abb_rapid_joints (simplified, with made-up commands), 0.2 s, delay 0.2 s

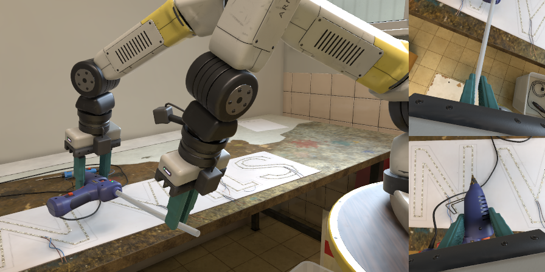R joints -25 59 -42 68 21 48 25, 801 -159 135, 25 -17 -95, -56 -83 0, 48. L joints -31 25 -21 129 63 12 95, 553 10 144, 35 -26 -90, -59 -81 0, 9. Camera 411 521 422, 16 -96 -24, -99 -16 -4
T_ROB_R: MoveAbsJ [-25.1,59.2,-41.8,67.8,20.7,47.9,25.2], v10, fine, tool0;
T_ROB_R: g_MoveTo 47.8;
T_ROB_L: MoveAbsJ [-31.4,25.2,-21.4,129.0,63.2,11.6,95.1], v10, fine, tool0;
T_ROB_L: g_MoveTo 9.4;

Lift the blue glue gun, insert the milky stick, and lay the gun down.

T_ROB_R: MoveAbsJ [-25.0,59.0,-41.7,67.8,20.8,48.1,25.2], v10, fine, tool0;
T_ROB_R: g_MoveTo 37.9;
T_ROB_L: MoveAbsJ [-32.9,26.4,-22.6,127.3,62.3,12.3,97.0], v40, fine, tool0;
T_ROB_L: g_MoveTo 0.0;
